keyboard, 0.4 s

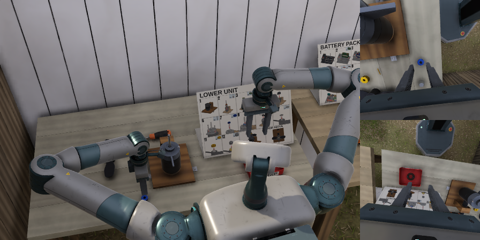R 257 1181 1126, -1 100 0, -98 0 -18, 54. L -189 1371 1016, 0 100 0, 19 0 -98, 40. Camera 2287, -2 70 71, 100 3 0

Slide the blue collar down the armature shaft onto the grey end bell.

L> f12 s2
